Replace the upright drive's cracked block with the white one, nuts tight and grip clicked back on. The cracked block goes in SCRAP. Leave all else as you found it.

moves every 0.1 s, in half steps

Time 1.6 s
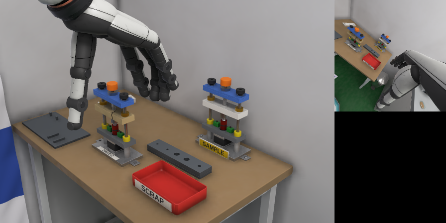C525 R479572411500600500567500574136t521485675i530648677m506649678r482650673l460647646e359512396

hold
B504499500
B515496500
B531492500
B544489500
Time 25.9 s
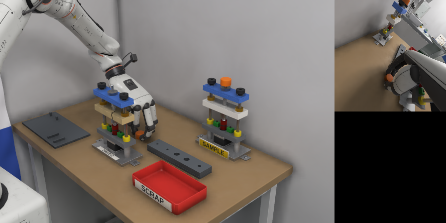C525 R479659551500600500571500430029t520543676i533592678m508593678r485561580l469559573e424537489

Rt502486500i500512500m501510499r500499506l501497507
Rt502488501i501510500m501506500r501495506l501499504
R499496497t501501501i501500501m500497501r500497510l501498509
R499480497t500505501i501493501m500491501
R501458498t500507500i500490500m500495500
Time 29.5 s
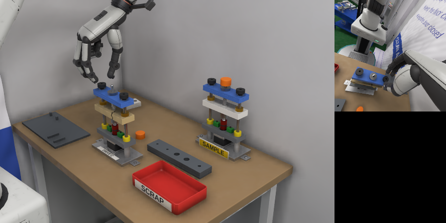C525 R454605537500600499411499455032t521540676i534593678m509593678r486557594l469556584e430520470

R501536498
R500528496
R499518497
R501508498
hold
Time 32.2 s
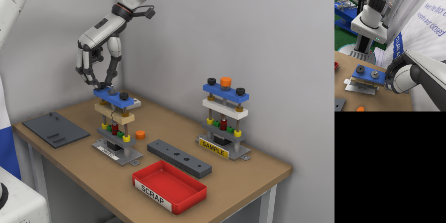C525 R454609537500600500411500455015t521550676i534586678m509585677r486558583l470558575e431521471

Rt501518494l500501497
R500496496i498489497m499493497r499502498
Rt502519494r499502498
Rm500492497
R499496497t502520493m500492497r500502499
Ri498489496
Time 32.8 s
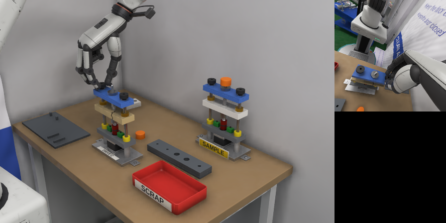C525 R454609537500600500411500455014t521550676i533586678m509585677r486560580l469559572e431520471

R499496497500484500500t502522492i498488495m500491496
R499498497502460501500i498488496
R499500497500434500500
R498500499500414500500
R498500499498404499500
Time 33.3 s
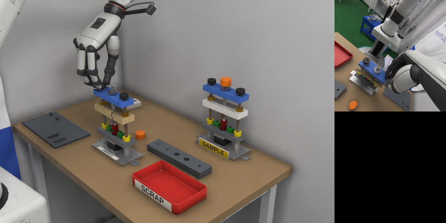C525 R454609538499600501439500421014t521550676i534586678m509585677r486561580l469559572e427523476

R498500499499396497500
R498500499499392497500
R499500497499392497500
R499500497499392497500
R499498497499390497500
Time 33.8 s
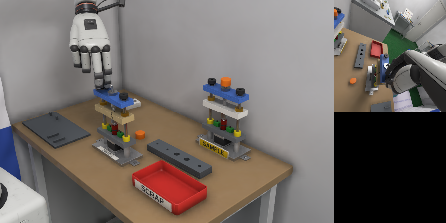C525 R453610537499600500534501406014t520550676i534586678m509585677r486561580l469559572e413515471

R499498497499392497500
R499498497501392498500t504521493i498488496
R499498497501392498500
R499498497503394499500
R499498497502398501500
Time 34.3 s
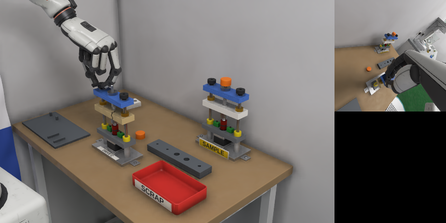C525 R453610537500600499598500481014t520550676i534585678m509585677r486561580l469559572e404501447

R499498497502402501500
R499500497504406500500
R499500497504416500500
R499500497503428502500
R501500498502440501500
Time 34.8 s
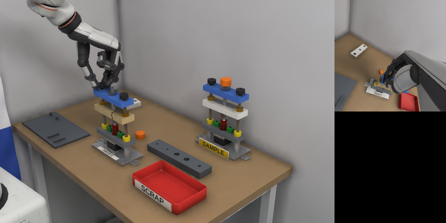C525 R453610536500600499580500560014t520550676i534585678m509585677r486561580l469559572e402497426

R501500498502452501500t505521493
R501500498503460502500
R500500500503464502500
R500500500501468503500
R500500500501472503500
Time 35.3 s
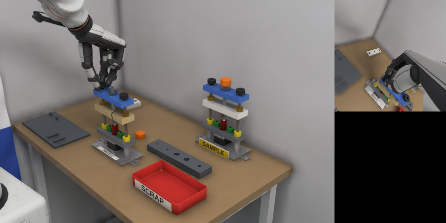C525 R453610536501600500553500585014t521550676i534585678m509585677r486561580l469559572e401497423

R500500500501472503500
R501500498500472500500
R501500498500470500500
R499500497501466503500
R501500498501464503500
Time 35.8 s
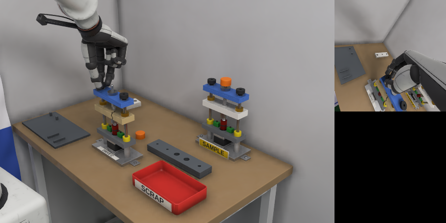C525 R454609536501600500525500597014t522550676i534585678m509585677r486561580l469559572e403497425

R500500500500460500500
R498500499500454500500
R501500498501444503500
R501500498501438503500
R501500498499426502500
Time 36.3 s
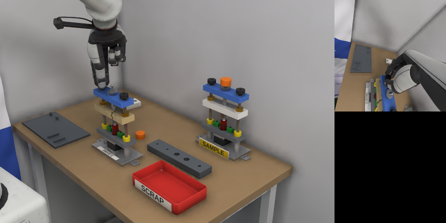C525 R454609536501600500478500598014t522550676i534585678m509584677r486561580l469559572e410498432

R500500500499414502500m499492497
R500500500499404502500
R502500501499396502500
R502500501499394502500
R502500501496394503500
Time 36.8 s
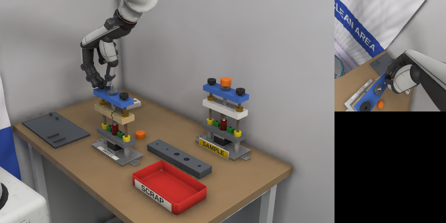C525 R454609537501600502410500543014t522550676i534585678m508584677r486561580l469559572e426507451

R500500500496424503500
R500500500496460500500
R499500497
R499500497498496499500
Rt502522492i497487495m500494498
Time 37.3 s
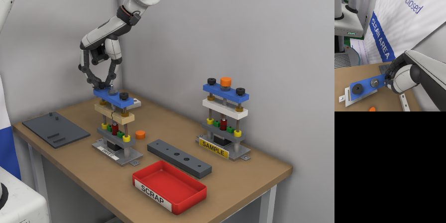C525 R454609537500600501400500507013t522550676i534586678m508583677r486561580l469559572e430513461

hold
Rt502519494i498489496m500495498
R499498497t501508498i499495499m500498499
R499496497t500499500i501500500m500500499
Ri500501500m500501500
Rt501498500i500502500m500502500
Rt501498500i499502500m500502500
Rt501497500i500504500m500504500
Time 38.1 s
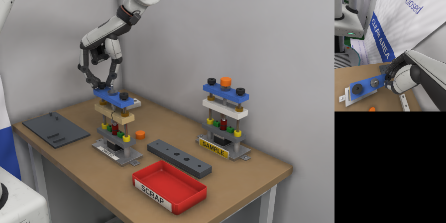C525 R454609537500600500400500507019t522547676i534588678m508586677r486561580l469559572e430513461

Ri500503500
R500498496500520500500i500501500
R500498496500548500500t499498500m500502500r500497504l501498505
R500496496500576500500m501502501r500496506l500498504
R498496495501598498500t499498500i500501500r500497510l501497508
